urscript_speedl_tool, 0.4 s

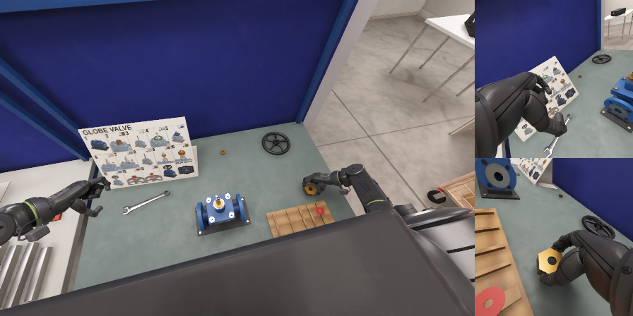R 338 765 304, -24 93 -28, -75 1 66, 45, tips 13 10 105, 20 67 105, 5 68 105, -8 34 49, -18 34 44. L -364 477 161, 39 92 9, -11 14 -98, 25, tips 13 -13 90, 13 -66 91, 6 -36 62, -8 -33 56, -18 -33 50. Base. Head -13 58. Camera 797, 0 85 53, 100 0 0

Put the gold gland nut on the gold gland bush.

speedl(in_tool([0.152, 0.063, -0.129, 0.19, 0.00, -0.51]), a=5) # right
rq_move(159) # right
set_thumb([0.000, 0.000, 0.000]) # right
set_index([0.000, 0.000, 0.000]) # right
set_middle([0.000, 0.000, 0.000]) # right
set_ring([0.000, 0.002, -0.002]) # right
set_little([0.000, 0.000, 0.000]) # right
speedl(in_tool([0.001, 0.001, 0.000, 0.00, 0.00, 0.00]), a=5) # left
rq_move(174) # left
set_thumb([0.000, 0.000, 0.000]) # left
set_index([0.000, 0.000, 0.000]) # left
set_middle([0.000, 0.000, 0.000]) # left
set_ring([0.000, 0.000, 0.000]) # left
set_little([0.000, 0.000, 0.000]) # left
set_base([0.000, 0.000, 0.000])
set_head([0.00, 0.00])
